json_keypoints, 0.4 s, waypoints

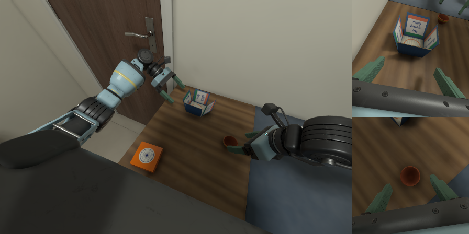R 455 -119 68, 28 38 -88, 80 -60 0, 84. L 624 181 58, -9 -79 -61, -99 12 -1, 110. Base. Camera 207 27 447, 57 22 -80, 36 -93 0
{"right": {"points": [420.8, -165.4, 173.8, 413.0, -88.3, 68.3, 496.7, -150.6, 68.2]}, "left": {"points": [634.7, 275.7, 131.1, 559.7, 188.7, 57.3, 688.8, 173.7, 58.3]}, "base": [0.0, 0.0, 0.000]}

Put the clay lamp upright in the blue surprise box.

{"right": {"points": [427.8, -155.8, 153.0, 422.1, -80.4, 47.5, 501.5, -139.5, 47.4]}, "left": {"points": [634.5, 275.4, 131.9, 559.7, 188.9, 57.5, 688.8, 173.9, 58.5]}, "base": [-0.1, 0.2, 0.000]}
